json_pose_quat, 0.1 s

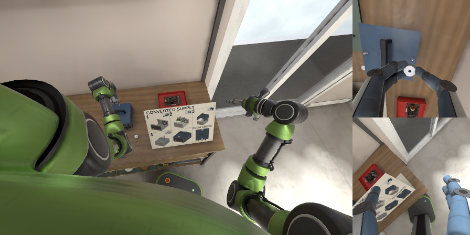R 522 -161 1239, 42 6 -91, -18 -97 -14, 126, tips 0 -75 146, 12 74 147, -12 74 147. L 474 587 1017, -3 -2 -100, 88 47 -3, 14, tips 0 15 144, 12 -16 146, -12 -17 146. Base. Camera 93 23 1824, 43 15 -89, 33 -94 0
{"right": {"position": [0.522, -0.161, 1.239], "rotation": [0.052, -0.971, 0.104, -0.211], "gripper": 0.126, "thumb": [0.000, -0.075, 0.146], "index": [0.012, 0.074, 0.147], "middle": [-0.012, 0.074, 0.147]}, "left": {"position": [0.474, 0.587, 1.017], "rotation": [0.008, -0.517, -0.856, 0.016], "gripper": 0.014, "thumb": [0.000, 0.015, 0.144], "index": [0.012, -0.016, 0.146], "middle": [-0.012, -0.017, 0.146]}, "base": [0.000, 0.000, 0.000]}

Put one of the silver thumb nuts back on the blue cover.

{"right": {"rotation": [0.051, -0.971, 0.105, -0.210]}, "left": {"position": [0.474, 0.588, 1.009], "rotation": [0.009, -0.517, -0.856, 0.014], "gripper": 0.000, "thumb": [0.000, 0.005, 0.140], "index": [0.012, -0.008, 0.143], "middle": [-0.012, -0.009, 0.143]}}
